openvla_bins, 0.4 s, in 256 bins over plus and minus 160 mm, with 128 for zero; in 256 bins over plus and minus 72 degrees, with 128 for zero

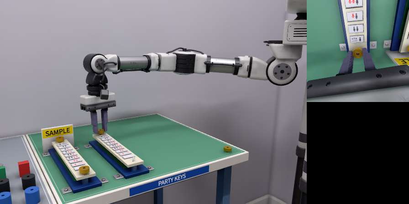R -184 92 995, 3 98 20, -78 15 -61, 24. Base. Camera 1186, -1 -98 -22

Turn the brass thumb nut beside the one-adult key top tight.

128 128 127 131 216 147 1 128 128 128
